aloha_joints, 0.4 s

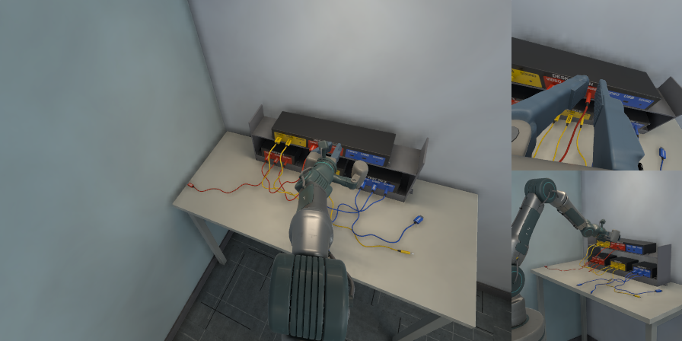R joints -13 29 98 -136 23 -34, 806 108 253, 94 -7 -33, -8 -100 -4, 15. Torso joints 26. Base. Camera 151 27 945, 54 34 -77, 38 -91 -13
[-0.226, 0.501, 1.713, -2.374, 0.407, -0.587, 0.16, 0.026, 0.000, 0.000, 0.000]

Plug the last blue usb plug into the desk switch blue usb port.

[-0.229, 0.477, 1.712, -2.323, 0.391, -0.639, 0.16, 0.026, 0.000, 0.000, 0.000]
